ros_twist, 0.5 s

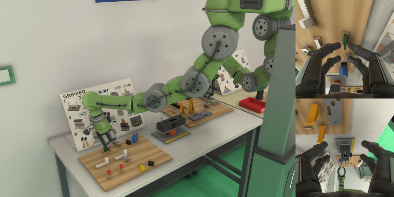R 417 -205 191, 6 45 -89, -99 13 0, 76, tips 18 -46 146, 18 46 146, -18 46 146, -18 -46 146. L 541 368 60, -4 -26 -97, 99 -13 -1, 15, tips 18 15 147, 18 -16 146, -18 -16 146, -18 15 147. Base. Camera -383 977 762, 67 -63 -40, -69 -72 -2

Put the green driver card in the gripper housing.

right_twist: {linear: {x: 0.000, y: 0.000, z: 0.000}, angular: {x: 0.00, y: 0.00, z: 0.00}}
right_gripper: {position: 0.077}
right_thumb: {thumb_x: 0.000, thumb_y: 0.000, thumb_z: 0.000}
right_index: {index_x: 0.000, index_y: 0.000, index_z: 0.000}
right_middle: {middle_x: 0.000, middle_y: 0.000, middle_z: 0.000}
right_ring: {ring_x: 0.000, ring_y: 0.000, ring_z: 0.000}
left_twist: {linear: {x: 0.000, y: 0.001, z: -0.010}, angular: {x: 0.00, y: 0.00, z: 0.00}}
left_gripper: {position: 0.000}
left_thumb: {thumb_x: 0.000, thumb_y: -0.017, thumb_z: 0.000}
left_index: {index_x: 0.000, index_y: 0.014, index_z: 0.000}
left_middle: {middle_x: 0.000, middle_y: 0.014, middle_z: 0.000}
left_ring: {ring_x: 0.000, ring_y: -0.017, ring_z: 0.000}
cmd_vel: {linear: {x: 0.000, y: 0.000}, angular: {z: 0.000}}
